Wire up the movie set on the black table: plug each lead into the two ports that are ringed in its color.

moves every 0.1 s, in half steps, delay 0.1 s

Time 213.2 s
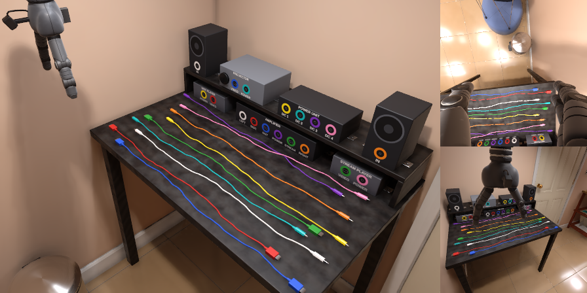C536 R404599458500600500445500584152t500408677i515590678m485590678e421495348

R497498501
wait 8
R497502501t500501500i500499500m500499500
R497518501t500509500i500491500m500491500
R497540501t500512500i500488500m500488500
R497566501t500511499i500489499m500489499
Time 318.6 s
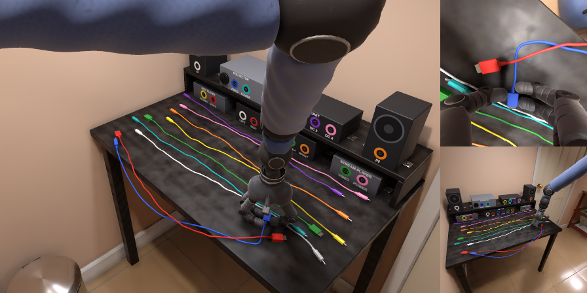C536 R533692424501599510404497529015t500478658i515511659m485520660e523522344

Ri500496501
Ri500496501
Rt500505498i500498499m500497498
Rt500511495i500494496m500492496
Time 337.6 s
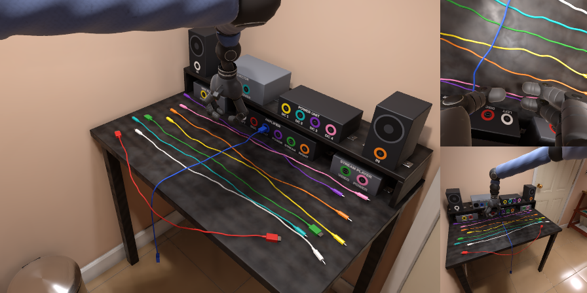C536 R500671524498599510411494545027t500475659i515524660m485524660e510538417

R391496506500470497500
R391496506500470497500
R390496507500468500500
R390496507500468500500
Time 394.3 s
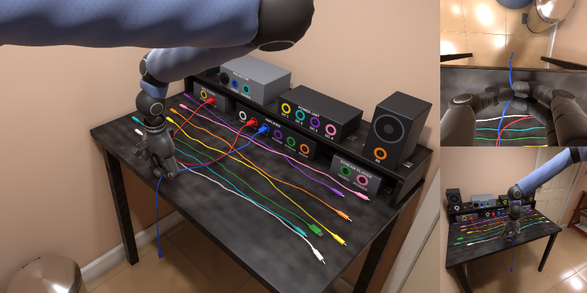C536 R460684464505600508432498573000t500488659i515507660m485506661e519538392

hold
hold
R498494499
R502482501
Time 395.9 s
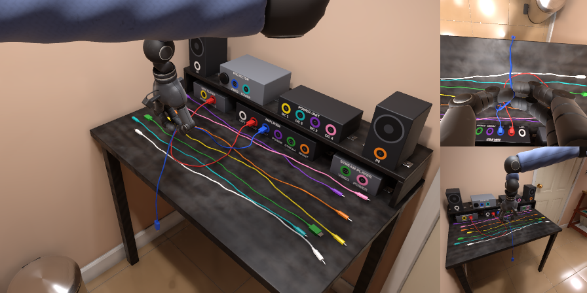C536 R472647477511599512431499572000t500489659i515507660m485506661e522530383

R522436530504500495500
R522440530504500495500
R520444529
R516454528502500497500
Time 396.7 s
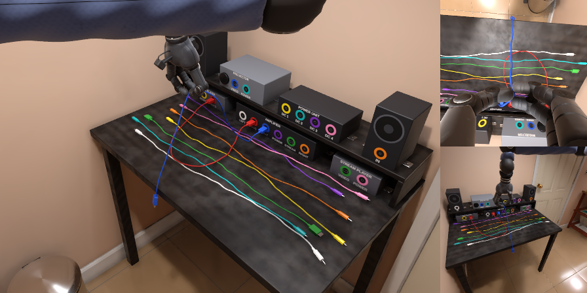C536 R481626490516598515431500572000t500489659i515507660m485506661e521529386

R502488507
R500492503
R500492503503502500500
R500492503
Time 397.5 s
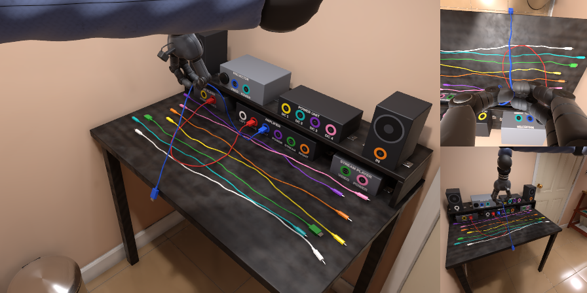C536 R483623493516597516431500573000t500489659i515507660m485506661e521529387

R501490506e501498506
R503488510
R504486511e499500507
R504486511501498498500
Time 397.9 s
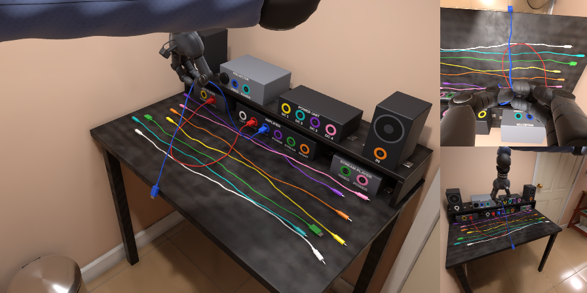C536 R484622496516597516431500573000t500489659i515507660m485506661e520529388

R505484517
R508480522501500498500
R508478522
R506482518
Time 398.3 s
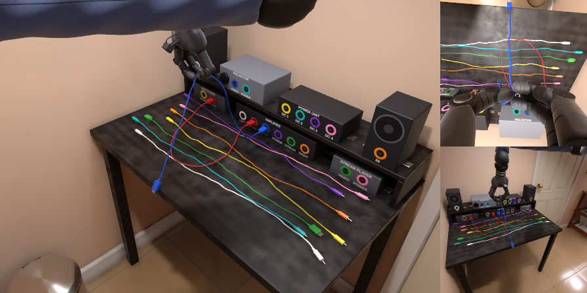C536 R486619500517597517431499572000t500489659i515507660m485506661e520528391

R504486511
Re497484510
hold
hold
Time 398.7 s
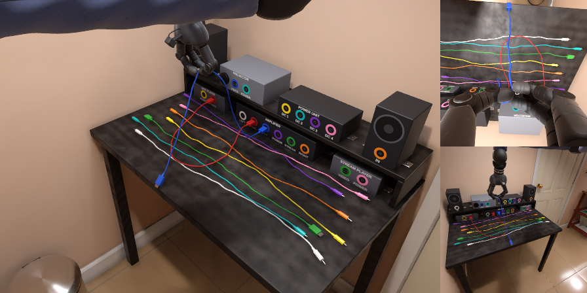C536 R487617502517597517431500572000t500489659i515507660m485506661e520526392

Re500492503
Re500492503
Re500492503
Re500492503
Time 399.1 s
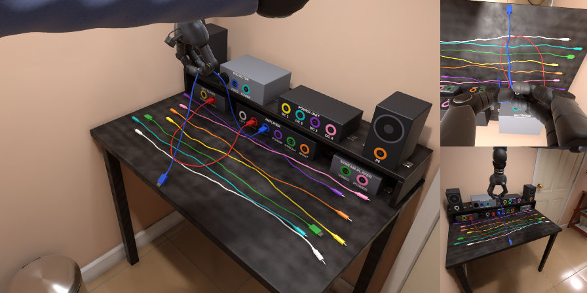C536 R487617502517597517431500572000t500489659i515507660m485506661e519526392

hold
Re499494502
Re499494502
Re499494502
Re499494502
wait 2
R491502511
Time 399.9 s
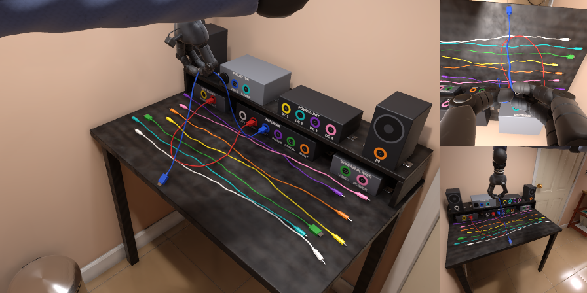C536 R487617502517597517431500572000t500489659i515507660m485506661e519526392

R482508526
R472516542499500502500
R466524552
R464528558499500502500
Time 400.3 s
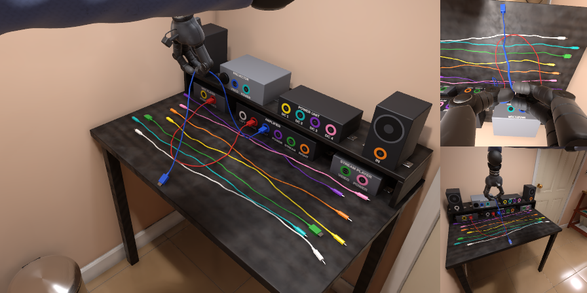C536 R482621511517597516431500572000t500489659i515507660m485506661e516525403

R463534560498500503500
R463538560
R464542558499500502500
R467544555499500502500
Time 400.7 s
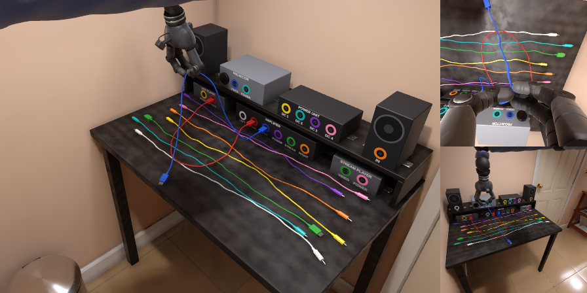C536 R475631525515598513431501572000t500489659i515507660m485506661e510525419

R469550552499500502500
R473556547499500504500
R474560543499500504500
R476564537
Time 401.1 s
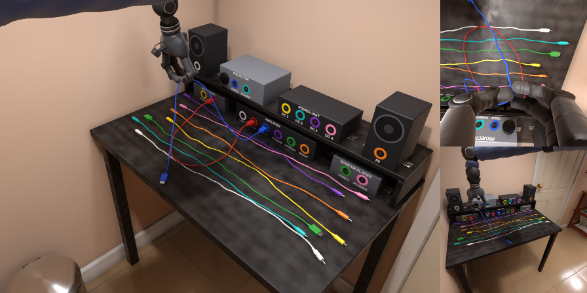C536 R469644536512599511431501573000t500489659i515507660m485506661e502529433

R480568532499500502500
R483572525499500504500
R483574515498500506500e462474554
R489576501e460448557
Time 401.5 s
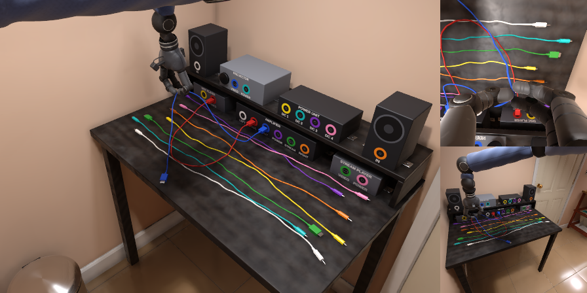C536 R465659542510599509431501573000t500489659i515507660m485506661e497534440

R497578495499500504500e467478545
R505580481499500504500e485522519
R508576471499500504500
R509562469
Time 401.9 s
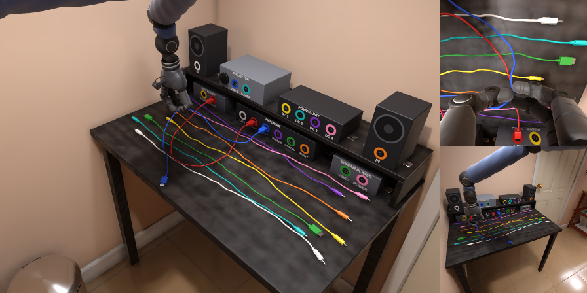C536 R465676541508599507431500573000t500489659i515507660m485506661e491530448

R510550472500500503500
R505532478
R502518484
R499504492502498501500
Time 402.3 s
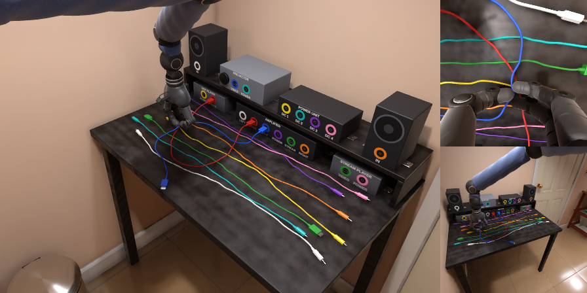C536 R466687535506600507431499573000t500489659i515507660m485506661e492536446

hold
hold
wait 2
Rt500499499i500503500m500503499
Rt500492499i500510500m500511499
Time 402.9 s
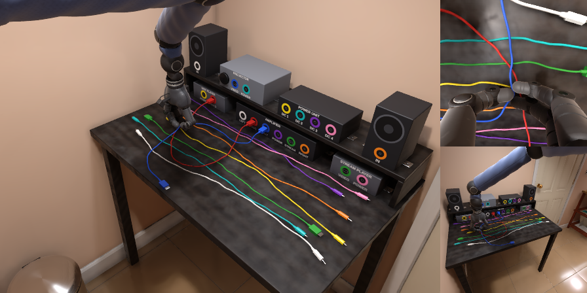C536 R467687535505600507431498572000t500489659i515507660m485506661e493537445

Rt500487500i500515500m500517500
Rt500488500i500513500
hold
R498498499
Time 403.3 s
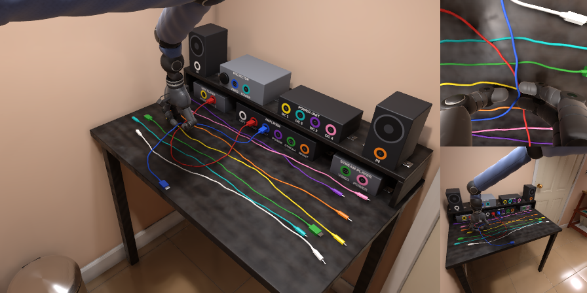C536 R467687535505600507431498572020t500477659i515520660m485520660e493536445

hold
hold
hold
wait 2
R498476493
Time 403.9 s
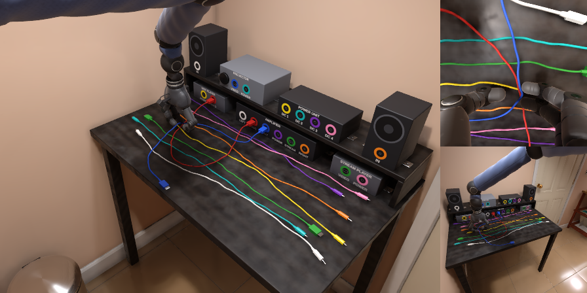C536 R467687535505600507431498572026t500474659i515523660m485523661e493537445

R496456489
R494440488e512472484
R494434485
R494446488
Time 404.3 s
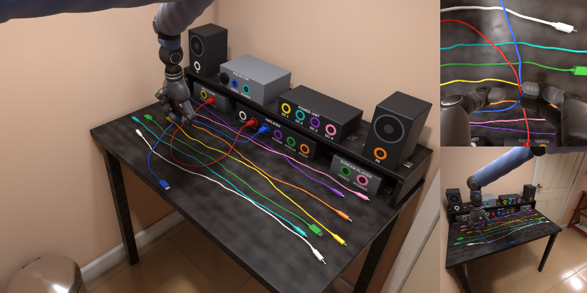C536 R466676533505600508431498572026t500474659i515523660m485523661e497531441

R496466492
R495482496
R497492498
hold
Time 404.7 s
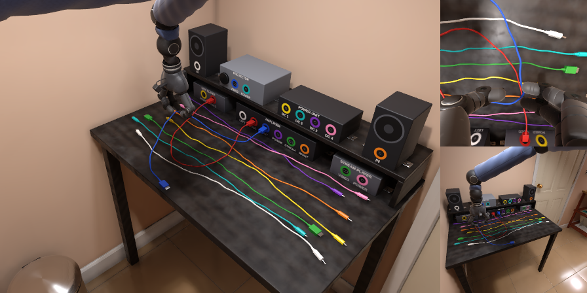C536 R465672532505600507431498572026t500474659i515523660m485523661e498529439

hold
hold
R517496485t500503500i500499500m500499500
R537496473t500504499i500498499m500498499
R559496457t500502500i500499500m500499499
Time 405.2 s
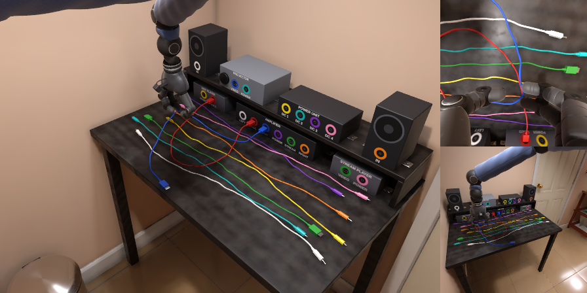C536 R467672531505600507431499572026t500475659i515523660m485523661e499529438

R575496447501500498500t500502499m500498499
R587496441t500501500i500499500e538500436
R591494439501502498500m500499500e536498432
R590494441
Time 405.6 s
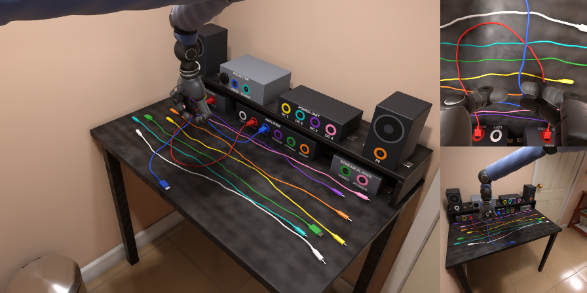C536 R483672521506600508431499572021t500478658i515522660m485521660e507529425

R590496438500500497500t500499500e531514428
R591498440501500496500t500501500i500499500m500499500
R591496440
R591494440501500498500
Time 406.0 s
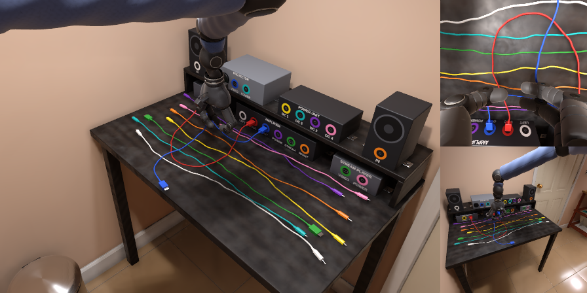C536 R503672508507599508431499572020t500478658i515522660m485521660e515531407

R591496440501500498500t500499500
R590496438t500501500i500499500m500499500
R590496438501500496500
R591496440t500499500i500500501m500501500
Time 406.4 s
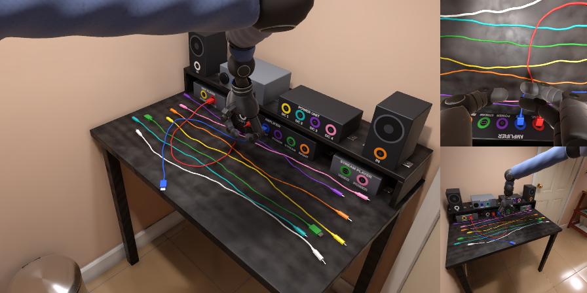C536 R524671495508599509431499572019t500479658i515521660m485520659e520532391

R591496440t500499500i500499500m500500501
R590496438501502498500i500499500
R590496438502502497500
R590496438
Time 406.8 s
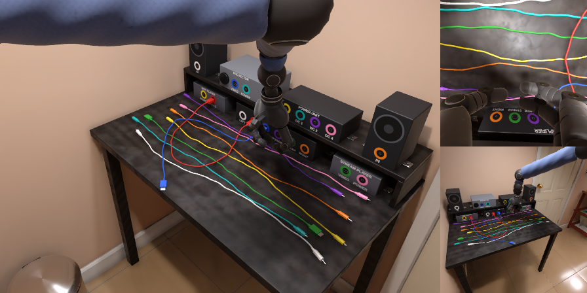C536 R547671480510599510431499573019t500479658i515520660m485520660e523532375

R590496438
R588496440501500498500
R591496440502500497500
R591496439501500496500
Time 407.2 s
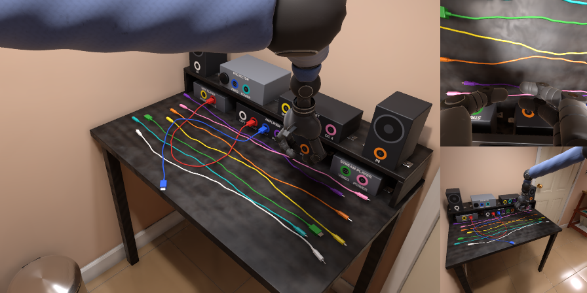C536 R565671469510599511431499573019t500479658i515520660m485520660e523531369

R590498438
R579504445
R566510452502500497500e499514507
R541514471
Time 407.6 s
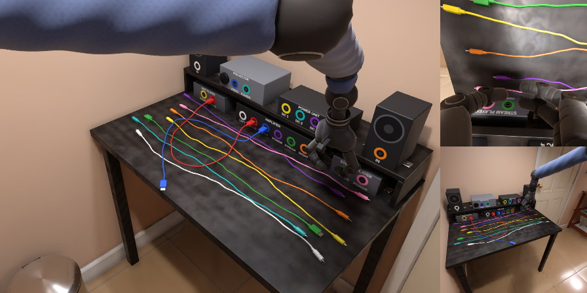C536 R587673455512599511431500573019t500479658i515520660m485520660e524531365

R522518485
R506512492
hold
hold
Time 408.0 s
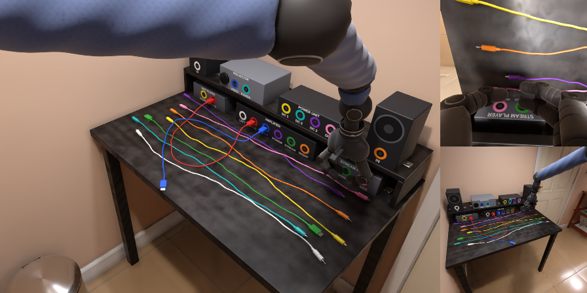C536 R591676453512598512431500573019t500479658i515520660m485520660e523532366

hold
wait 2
R497496498
hold
R494496498
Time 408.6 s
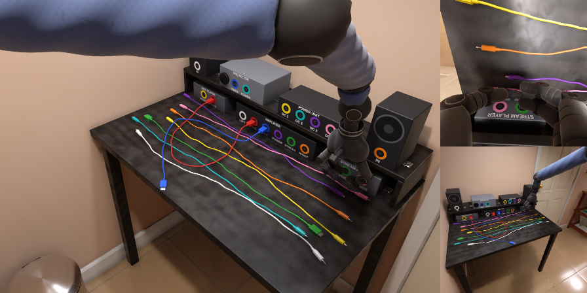C536 R591676453513598512431500573019t500479658i515520660m485520660e524532365

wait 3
Rm500499501
hold
hold
Rm500499501
Rm500499501
hold
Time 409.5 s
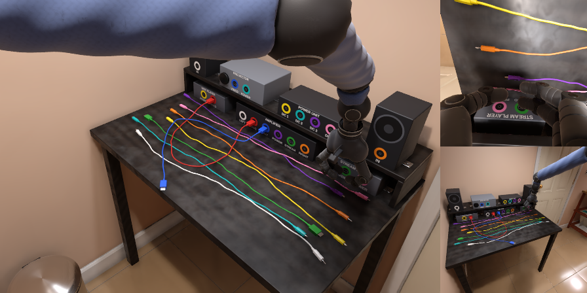C536 R591676453513598512431500573018t500479658i515520660m485518663e524532365

Rm500499501
Rm500499501
hold
Rm500499500
Rm500499500
hold
R498498496m500499500
R503512490500504500500m500499500
R507526485500506500500e500498546
R508532486500506500500m500499500
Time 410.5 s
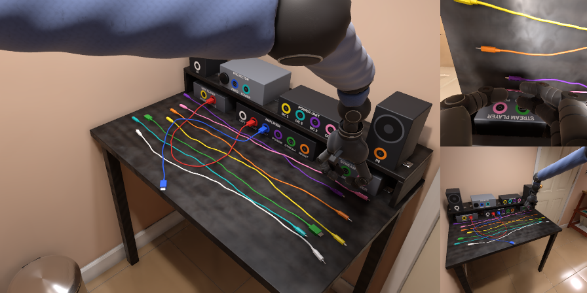C536 R592679452513598512433500574017t500479658i515520660m485516663e523532368

R504534488
R499528494m500499500
R498518496m500499500
R490506490
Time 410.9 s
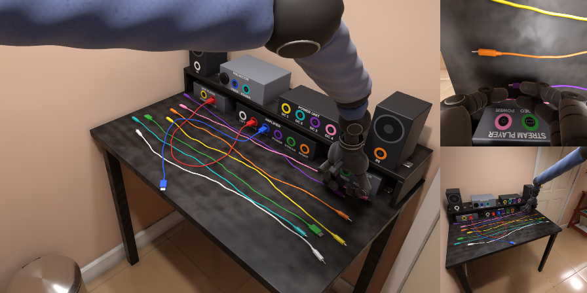C536 R593686450513599511434500575016t500479658i515520660m485515663e523532373

R484498485m500499500
R481494482500502500500
R478496483m500499500
R479496481m500499500
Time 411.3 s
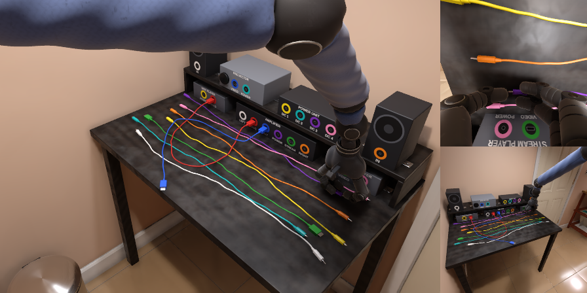C536 R590687447513599511435500576016t500479658i515520660m485514663e523532369

R481496485m500499500
R489496491m500499500
R494496495m500499500
Rm500499500
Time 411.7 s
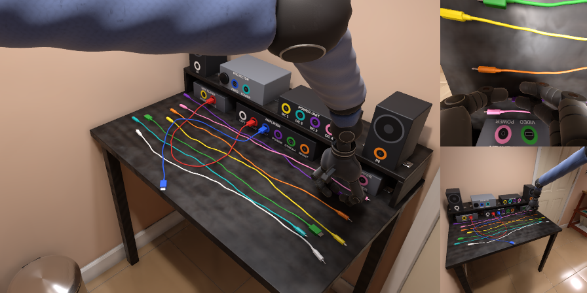C536 R587687445513599511435500576015t500479658i515520660m485513663e524531366

Rm500499500
Rm500499500
Rm500499500
R498484499m500507497e499496514
R497464498e500490500
R497454495500510500500
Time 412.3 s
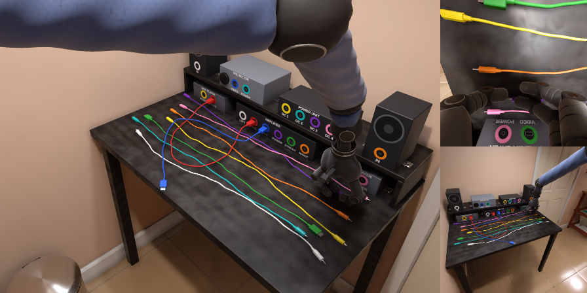C536 R587685445513599511435500576016t500479658i515520660m485515661e524529364

R494450495499522502500m500503500
R494460495499532502500
R493478499499536502500
R493490499498536503500
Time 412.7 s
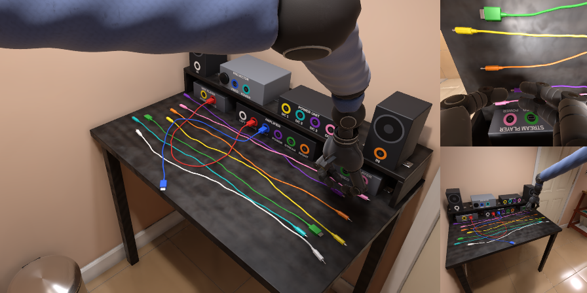C536 R586676444514599508450500586018t500478658i515520660m485519660e524528361

R491492498498538503500
R492492497500538503500
R494494495500536503500
R495494493499536502500
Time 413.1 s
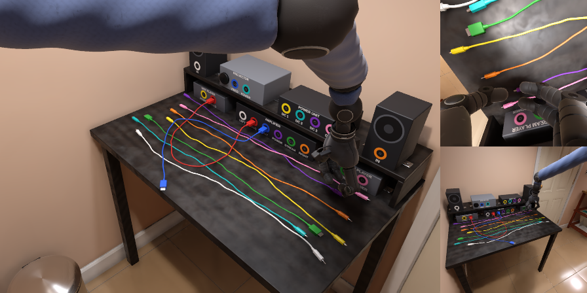C536 R585676444514599504476500597018t500478658i515520660m485519660e524529363

R494494495499538502500
R495494496500538503500
R497496498499536504500
R497498500500536503500
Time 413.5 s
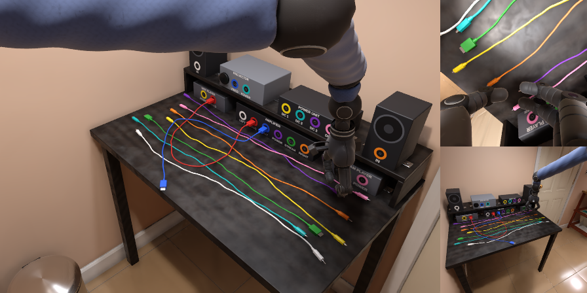C536 R585675443512599500501500600018t500478658i515520660m485519660e524529365

R499498502500536503500
R502498501500536503500
R500500503500538503500
R500500503502538501500
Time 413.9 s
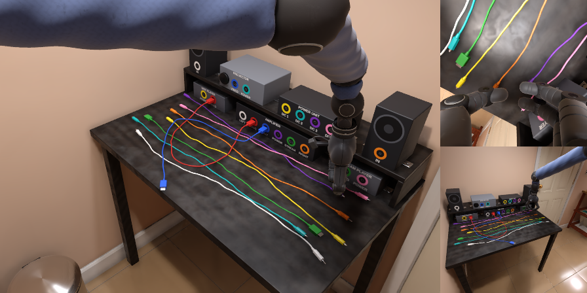C536 R585676444509600497528500596018t500478658i515520660m485519660e523530369

R500500503502536501500
R502498501502536501500
R503498502503536502500
R500500503503534502500
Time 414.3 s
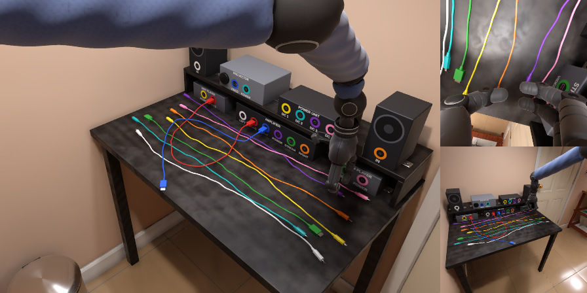C536 R586677445506600496558500582018t500478658i515520660m485519660e523531374

R500500503502532501500
R499498502502526501500
R500496500502516501500
R500496497500508500500
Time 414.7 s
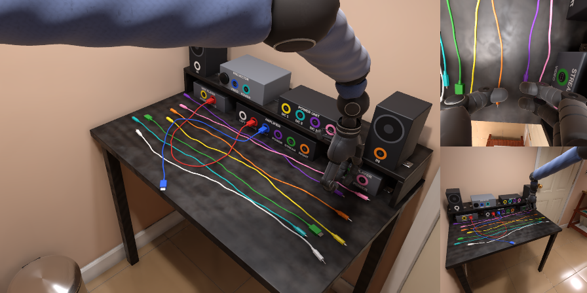C536 R586677446504600496574500567018t500478658i515520660m485519660e523532376

R498496499500504500500
hold
R497496498
hold
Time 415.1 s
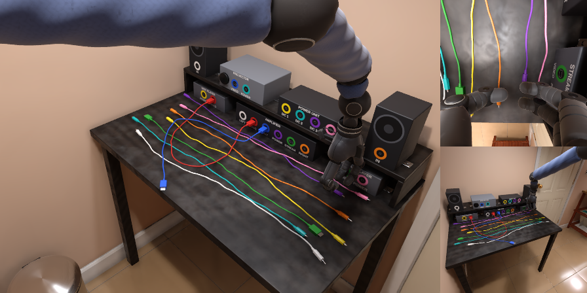C536 R586677446504600496576500565018t500478658i515520660m485519660e522532377

R497496498
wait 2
R498496499500494500500
R497496500498486499500
R499496502498476499500
R498496503498470499500
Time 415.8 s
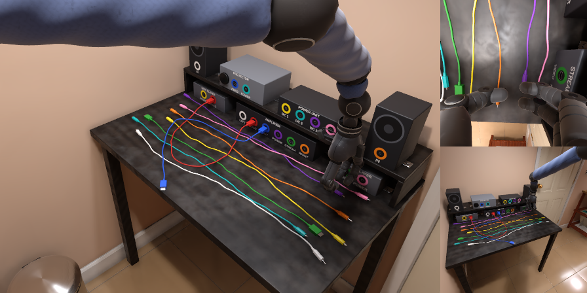C536 R586677446504600495572500569018t500478658i515520660m485519660e522532377

R500496503500468497500
R500496503500466497500
R500494503497464498500
R499494504497464498500
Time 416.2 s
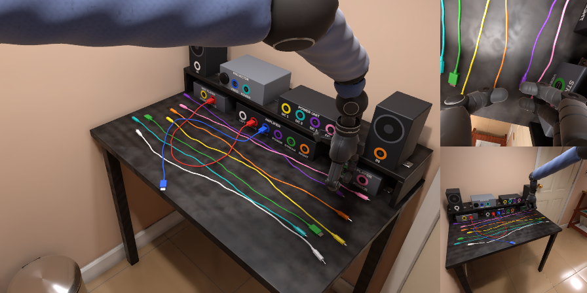C536 R587677448507600496553500585018t500478658i515520660m485519660e522532377

R499496504500464497500
R500496503500464497500
R500494503500464497500
R499494504500464497500
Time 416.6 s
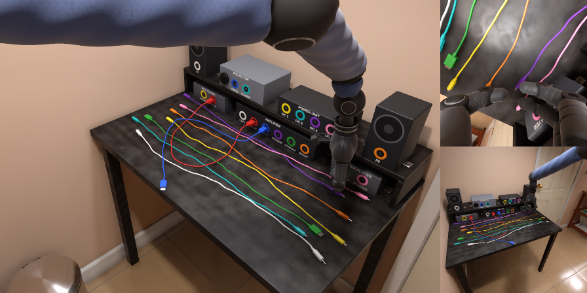C536 R588677449510599497528501596018t500478658i515520660m485519660e523532376

R499496502500466497500
R499496502500466497500
R500496503502464497500
R499494504502464497500
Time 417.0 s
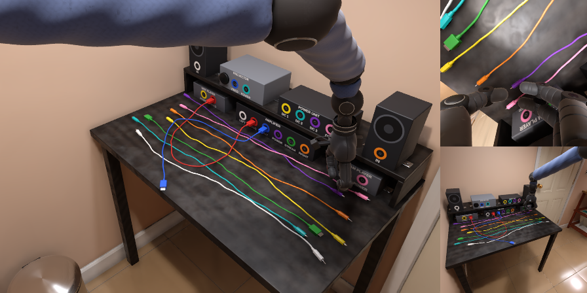C536 R588677450512599499501501600018t500478658i515520660m485519660e523531375

R500494503500464497500
R502496504500464497500
R500496503501466498500
R500496503502466497500
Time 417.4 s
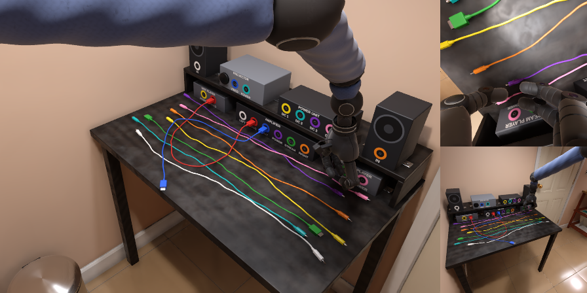C536 R589677452514599504470501595018t500478658i515520660m485519660e523530372

R500494503502464497500
R500494503501464498500
R500496503501468498500
R499496502501474498500
